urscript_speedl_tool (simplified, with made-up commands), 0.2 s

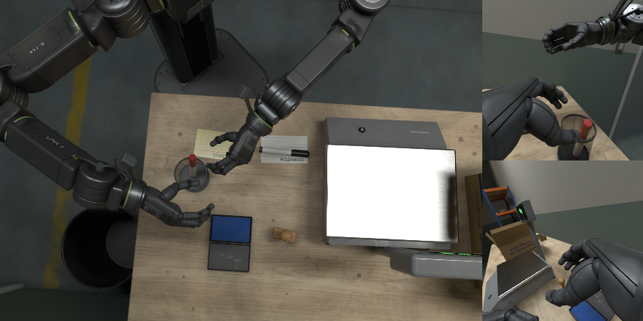R -79 782 51, 77 52 35, 49 -14 -86, 43, tips 12 12 105, 18 67 105, 3 67 105, -11 68 102, -23 69 92. L -65 888 153, -80 59 -12, 5 26 96, 44, tips 13 -11 104, 20 -68 105, 5 -68 105, -8 -34 56, -17 -32 50. Camera 1052, 0 99 16, 100 0 0

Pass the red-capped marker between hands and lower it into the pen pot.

right: speedl(in_tool([0.000, 0.000, 0.000, 0.00, 0.00, 0.00]), a=5)
right: rq_move(118)
right: set_thumb([0.000, 0.000, 0.000])
right: set_index([0.000, 0.000, 0.000])
right: set_middle([0.000, 0.000, 0.000])
right: set_ring([0.000, 0.000, 0.000])
right: set_little([0.000, 0.000, 0.000])
left: speedl(in_tool([-0.001, 0.000, -0.055, 0.00, 0.00, 0.00]), a=5)
left: rq_move(116)
left: set_thumb([0.000, 0.000, 0.000])
left: set_index([0.000, 0.000, 0.000])
left: set_middle([0.000, 0.000, 0.000])
left: set_ring([0.000, 0.000, 0.000])
left: set_little([0.000, 0.000, 0.000])
